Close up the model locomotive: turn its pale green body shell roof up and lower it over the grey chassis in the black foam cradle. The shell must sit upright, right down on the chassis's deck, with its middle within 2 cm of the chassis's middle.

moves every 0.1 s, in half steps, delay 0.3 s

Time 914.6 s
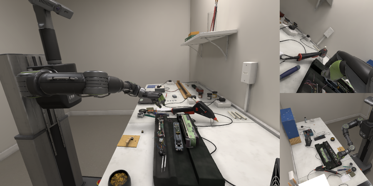C515 R528570438543590491588456482002t516538613i519563612m506550571r488547563l474544558e456519375

Rt500499501i500503501
Rt500491502i500512501m499500510r500498505l501499501
Rt500477502i502524500m499510530r499498524l501498512
Rt500467500i502532498m499530541r498517544l499509531
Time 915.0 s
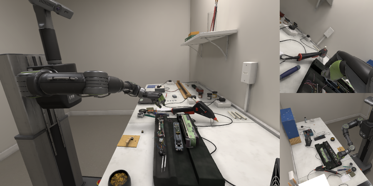C515 R528570438543590492588456482002t516538613i519563612m506550571r488547563l474544558e456519375

Rt500468498i504528496m501546533r499544544l496535537
Ri505517497m501544516r501552526l496553522
Rm501526503r502540505l497546504
Rm501513499l499523496
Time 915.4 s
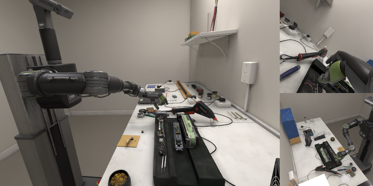C515 R528570438543590492588456482046t516514615i521589612m505565606r487549597l474544579e456519375

Rr501510497l501508497
R502494490499500499500t500506500i500496501m500494500r500497499l501498501e499504490
R508490473499500496500t500512500i500490503m500487500r500490500l502493503
R517484448499500493500t500513500i500490503r500488500l501492503
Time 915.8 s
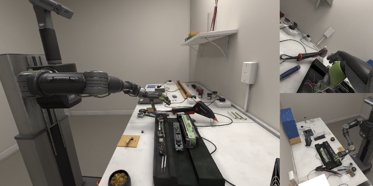C515 R528570438543590492588456482083t516499613i525600610m507600614r489596612l470594593e456519375

R524478427499500490500t500513500m500488500r500490500l501493503
R529476409497500489500t500512500i500492501m500488500r500489500l500493502
R532478400496500487500t500511500i500489501m500488500r500489500l500494502
R533484396496502487500t500510500i500490501m500488500r500489500l500492502e480492430
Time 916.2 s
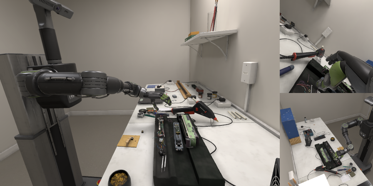C515 R530568431546588491587453482065t516509613i525592612m507589614r489587611l472588595e456519371

R533492396496502487500t500509500m500488500r500488500e477500436
R532502397496500487500t500509500i500495501m500488500r500489500l500493502e477504442
R532506403496500487500t500510500i500493500m500495500r500494500l500493501e477504450
R527508416496500490500t500509500i500491500m500495500r500496500l500493501
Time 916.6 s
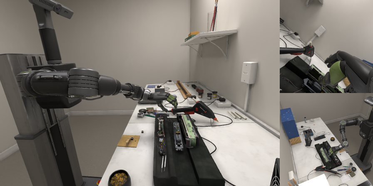C515 R537565411553584489582446483040t516522613i525581613m507575614r489575612l472580598e453515357

R521506435497502491500t500503500i500488499l501491501
R512504461t500504500i500494500
Rt500503500i500496500l500499500
R500498497499500499500t500502500i500501500l500498500
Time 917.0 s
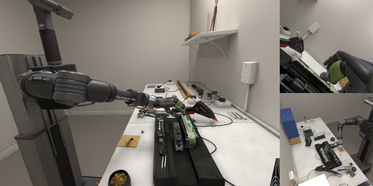C515 R543566393559580487578440485021t516532613i525571614m507567614r489566612l472572599e448516347

R499498501t501503499i500499500m500499500
Rt500501500i500499500m500500499l500501500
R497502503t501503499i499500500m500499499l500499500
R497516503500498500500t501508497i500497499m500498499
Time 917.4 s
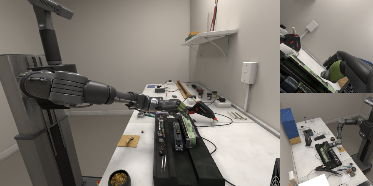C515 R544567389560579486577438484015t516534613i525567613m507565614r489566612l472568599e447517345

R496534501t502515495i499494499m500497499l500499500
R494544500m500497499
R496542501500498500500t499493503i501503501m500502501
R499534501i501504501
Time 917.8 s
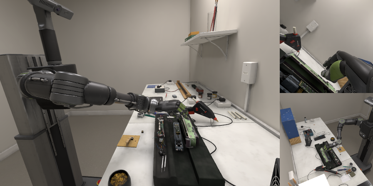C515 R544569389560578486577438485008t517539612i524564613m507563613r489566612l472567599e447517346

R501526501
R506516500
R510506499t500498500
R516502499500502500500
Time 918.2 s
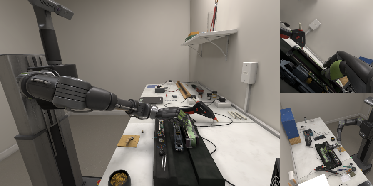C515 R544577389560579487577438486009t516538613i525563613m507564614r489565612l472567599e448521347

R523500498
R527500499e507512516
R530498499500502500500
R528498498
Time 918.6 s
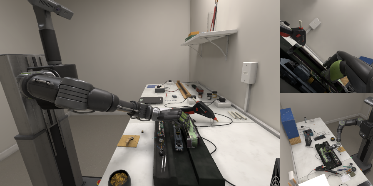C515 R546578389560579487577438485013t516535613i525565613m507565614r489565612l472567599e449522349

R527498499500502500500
R518500499
R511498500
R503494500
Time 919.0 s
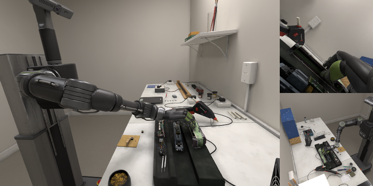C515 R552578388560579486577438484013t516535613i525565613m507565614r489565612l472567599e450524352

R499488501
R490478498m500501501
R482472493m500501500
R478478468
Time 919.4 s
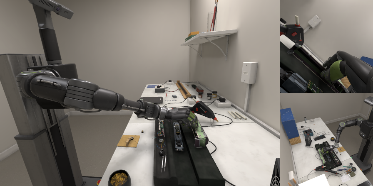C515 R554578388560579486577438484013t516535613i525565613m507564614r489565612l472567599e451524354

R478492443500498500500
R479500420500496500500
R476502415501494499500e456494437
R476502415m500499500e453498440
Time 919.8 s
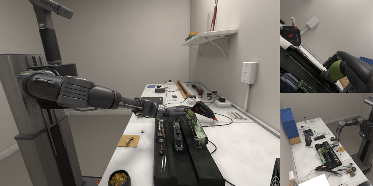C515 R551574384560579486577438484014t516535613i525565613m507565614r489565612l472567599e449521350

R477502422503496500500e456500448
R481504437
R488498453500498500500
R492498477
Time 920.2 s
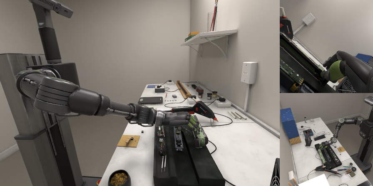C515 R547574367561578488577438486013t516535613i525565613m507565614r489565612l472567599e442519338

hold
hold
hold
hold
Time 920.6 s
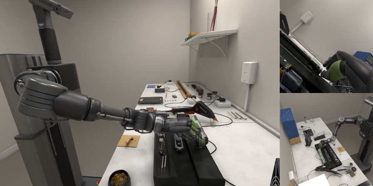C515 R545575359561579490578438487013t516535613i525565613m507564614r489565612l472567599e437519333

R497504503500502500500
R494512503500504500500
R494516503
R497514503
R497512503
R497512503
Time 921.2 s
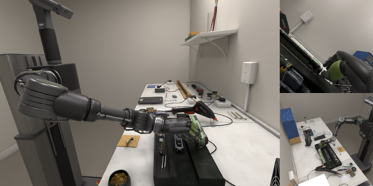C515 R545576359561579489577438486013t516535613i525565613m507564614r489565612l472567599e437520333

R497512503
R500512503
R500510503
hold
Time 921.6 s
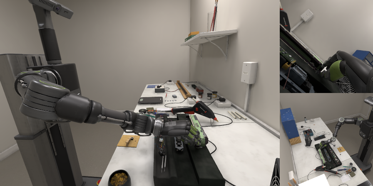C515 R544578359561578488577438485014t516535613i525566613m507564614r489565612l472567599e437521333

R499508501i499496499
hold
Ri499495499
hold
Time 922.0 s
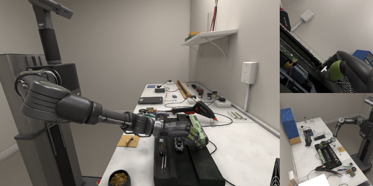C515 R544579360561578488577438485014t516535613i525567613m507564614r489565612l472567599e437521334

R493508501500500503500i500494499
R486510503
R480510505499500504500i500493499
R476512507
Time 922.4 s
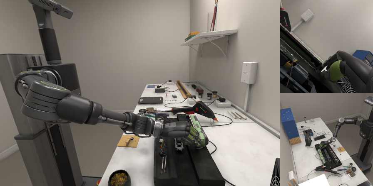C515 R544579360561578488577438485014t516535613i525567613m507564614r489565612l472567599e437522334

R474514508i499491498
R476516507i499491498
R477518505i499491498
R479520504i499492498
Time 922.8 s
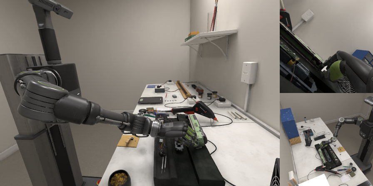C515 R541580360561579488577438485015t516535613i525568614m507564614r489565612l472567599e436521333

R480520502
R483506505
R480498505i501504501
R483492505i501506502
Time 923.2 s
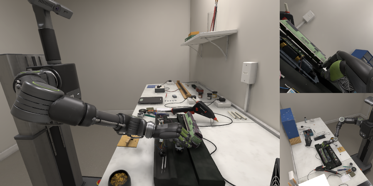C515 R536582361560579488578439485011t516535613i524560612m507564614r489565612l472567599e434521331

R487494504
Ri500503501
hold
hold
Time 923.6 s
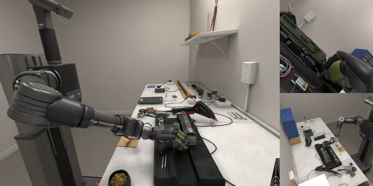C515 R534583361560579488578439485011t516535613i524560612m507564614r489565612l472567599e433521330

hold
hold
R500498503
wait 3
R497478503501500504500t500496500i500505501m500505500r500504500l500504500e487492490
R496456504501500507500t500490500i500510501m500511500r500508500l500510499
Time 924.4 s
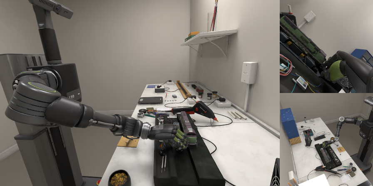C515 R533583362560579488578439485013t516535613i525565613m507564614r489565612l472567599e433521329

R494432506503500509500t500488500i500513501m500513500r500509500l500510499
R496428513503500511500t500490500r500509500l500508499
R508436528504500518500r500507500l500506499
R522452551504500524500i500502500
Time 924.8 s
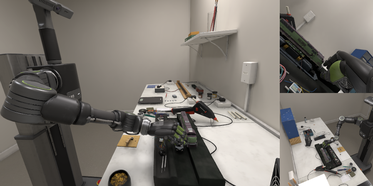C515 R533579362558581489579441485020t516532613i525568614m507568614r489569612l472571599e431520328

R538474574504500527500
R546490586505500528500e565478565
R546502589505502526500e566490575
R545502584507502524500e561498578
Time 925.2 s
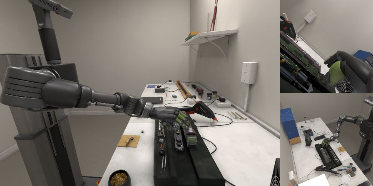C515 R534567368546588491587453483039t516523613i525578614m507578614r489578612l472579598e432511329

R534500570505500520500
R524500551503500514500
R512500527501500507500
hold
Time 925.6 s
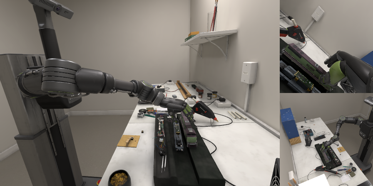C515 R544567385530595494593469481039t516522613i525578614m507578614r489579612l472579598e445508343

hold
hold
R499498501
R499500501
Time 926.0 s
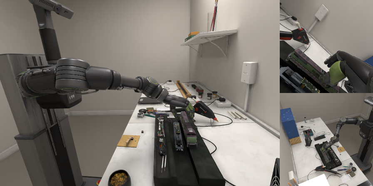C515 R546567390525597495595474481039t516522613i525578614m507578614r489579612l472579598e449508350

R501508501
R503520500
R506528500
R507530499
R507526499
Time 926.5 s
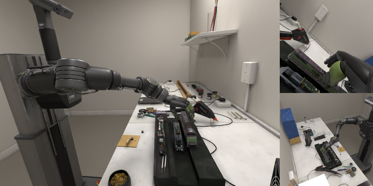C515 R546568390526597495595474481039t516522613i525578614m507578614r489579612l472579598e449509350

R506524500
R503514500499502499500
hold
hold
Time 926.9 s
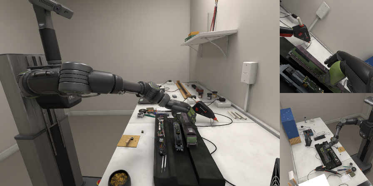C515 R548574389525597495595474481039t516522613i525578614m507578614r489579612l472579598e451511352

R497498503t500504500i500497500m500497500r500497500l500497501
Rt500506500i500495500m500495500r500494500l500495501
hold
Rt500505500i500496500m500495500r500494500l500496501
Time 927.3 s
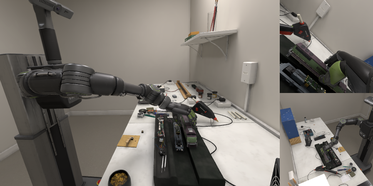C515 R548576389526596495594474480039t516522613i525578614m507578614r489579612l472579598e451513353

Rt500504500i500495500m500495500r500493499l500496500
Rt500504500i500495500m500495500r500493500l500496500
Rt500504500i500495500m500495500r500493500
Rt500505500i500495499m500495500r500501500l500501500
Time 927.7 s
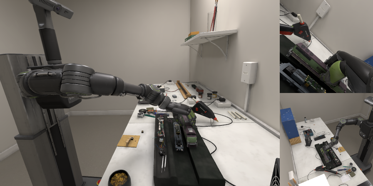C515 R548576389526596495594474480029t516528613i525573614m507573614r489573612l472574599e451513353

R499500501t500500499i500495499m500495500r500501499
Rt500500499i500502500m500497500
Rt501506498i500501500m500499499r500499500l500495500
Rt501512497i500499500l500492500
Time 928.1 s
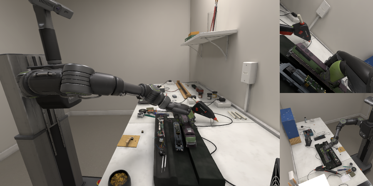C515 R548576389526596495594474480020t516531614i525567613m507567614r489568612l472571599e451512353

Rm500499499
Rt501509498i500497500m500497499r500498500
Rr500497499
Ri499496499m500496499
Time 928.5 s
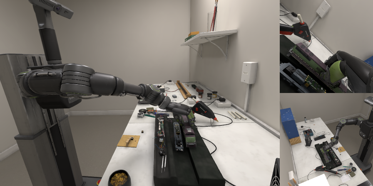C515 R548576389526596495594474480019t516532613i525568613m507567614r489569611l472568599e451513353

hold
Rr500499500
R496492501
R490480504
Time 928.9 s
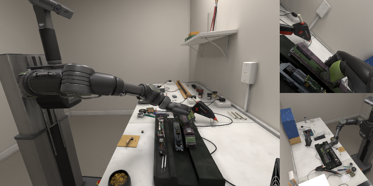C515 R548576389526596495594474480018t516533613i525567613m507567614r489568611l472564599e451513353

R479474504499500504500l500504500
R465476504496498510500
R458488499493498513500
R458496499491496514500t500508498r500499500l500505500
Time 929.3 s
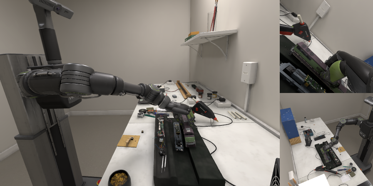C515 R548575389526596494594474481018t516533613i524567613m507567614r489568611l472564599e451512352

R468502498494498511500l500505500
R482500501
Rr500498500l500504500
hold
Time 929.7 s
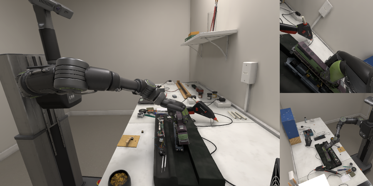C515 R540572389519598491596480483018t517533613i524567613m507567614r489567611l472569599e449508349

hold
R500498500497500503500
R500498500498498507500
R500498503497498511500
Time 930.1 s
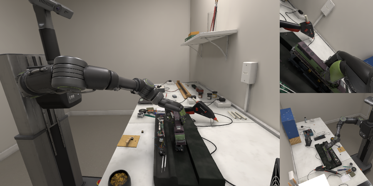C515 R538572389516598490597482483018t516533613i524567613m507567614r489567612l472574599e448507348

R500498503497498511500
R500498503497500511500
R500498503498500513500r500497499
R500500503498500510500
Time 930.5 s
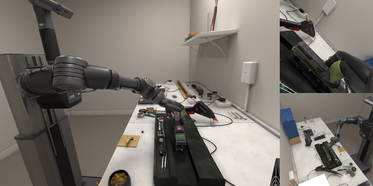C515 R538573389512599489598486484018t516533613i524567613m507567614r489567612l472575599e449507349

R499504501
R499508501r500499500
R499506501500502500500
R499504501500504500500
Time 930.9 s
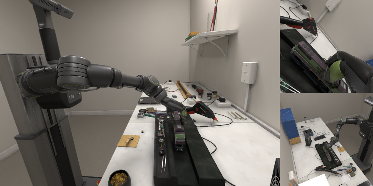C515 R539573389504599488599494485018t516533613i524567613m507567614r489566611l472575599e450507352

R497504500501502499500
R497506500504500499500
R497506500507500499500
R497506500507500499500
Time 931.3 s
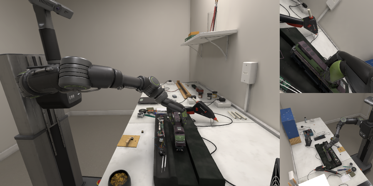C515 R539574389504599488598494483018t516533613i524567613m507567614r489566612l472575599e450507353

R499508501506500497500
R499508501504500499500
R499510501504500499500
R497508500
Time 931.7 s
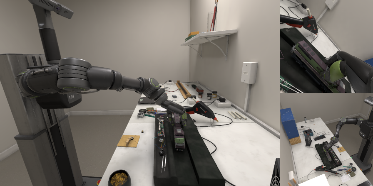C515 R538576388504600491598494483018t516533613i524567613m507567614r489566612l472575599e450508351

R497510500
R499510501
R499514501e500512500
R499498501
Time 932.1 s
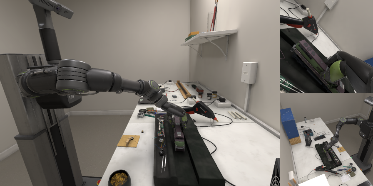C515 R538578388505600494598494483018t516533613i524567613m507567614r489566612l472575599e450509350

hold
hold
hold
hold
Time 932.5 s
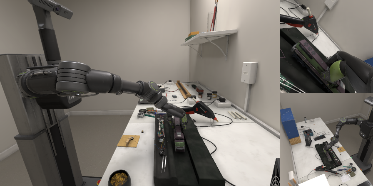C515 R538579388506600494598493483018t516533613i524567613m507567614r489566612l472575599e450510350

Rt501507498i501498500r500497499
hold
hold
R499496504497500503500
